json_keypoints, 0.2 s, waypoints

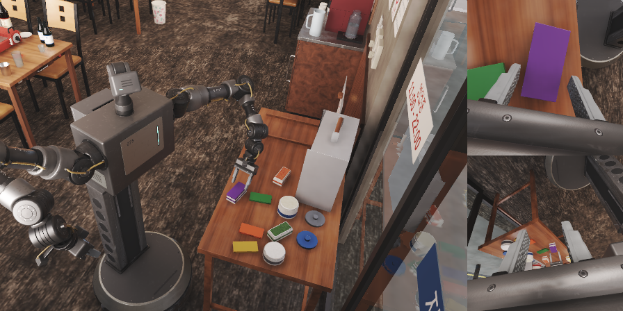R 301 -410 390, 0 44 -90, -100 1 0, 46. L 354 398 68, 0 -47 -88, -100 0 0, 67. Base. Camera 1003 -757 1411, -39 64 -66, 82 57 7
{"right": {"points": [300.8, -463.2, 497.7, 333.7, -410.1, 390.0, 267.5, -409.7, 390.3]}, "left": {"points": [353.5, 454.5, 173.7, 310.2, 398.3, 67.5, 397.3, 398.5, 67.7]}, "base": [0.0, 0.0, 0.000]}

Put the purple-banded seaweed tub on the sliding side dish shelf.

{"right": {"points": [300.9, -462.8, 497.6, 333.8, -409.8, 389.9, 267.6, -409.4, 390.2]}, "left": {"points": [353.8, 480.6, 162.5, 310.7, 407.3, 67.2, 397.8, 407.5, 67.5]}}
